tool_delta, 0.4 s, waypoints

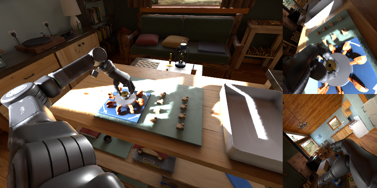R 493 -69 -124, 73 9 68, 68 -23 -70, 96, tips 15 -12 123, 21 106 124, 4 106 125, -13 107 122, -28 104 102. L -107 447 543, 0 100 -1, -99 0 10, 31, tips 16 -26 124, 24 -71 126, 6 -72 125, -10 -41 66, -21 -39 59. Base. Head 49 38. Camera 532, -3 64 77, 100 4 0

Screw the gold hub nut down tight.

R500501500500500500500 L498500499499499585480t502471489i498517496m499518494r500500496l500500497 B500500500 E500500
